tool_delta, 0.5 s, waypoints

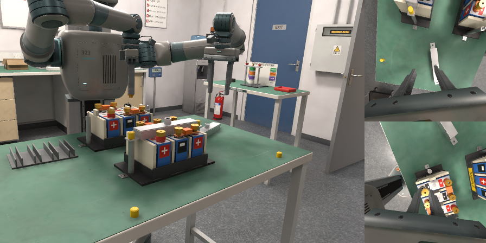R -198 196 1163, 1 100 0, 23 0 -97, 25. L 153 174 1141, 0 100 0, -87 0 50, 60. Base. Camera 378, 1 26 97, 100 -5 0

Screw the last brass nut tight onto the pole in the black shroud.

R488489513501499500485 L500499501 B500500500
